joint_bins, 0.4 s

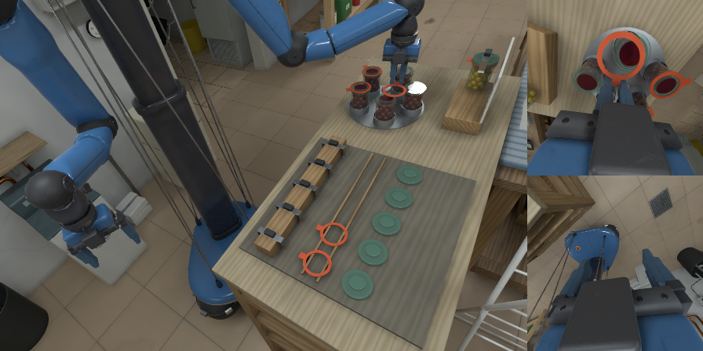R joints 17 -16 128 0 -112 -17, 315 -288 135, 0 0 -100, 0 -100 0, 94. L joints 65 21 84 0 -106 -120, 286 650 134, 0 -1 -100, -82 -57 1, 15. Torso joints 830. Base. Camera 871 -75 719, -65 23 -73, 51 84 -19

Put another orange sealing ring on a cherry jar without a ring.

128 128 128 128 128 128 255 154 169 60 129 155 45 0 128 128 128 128
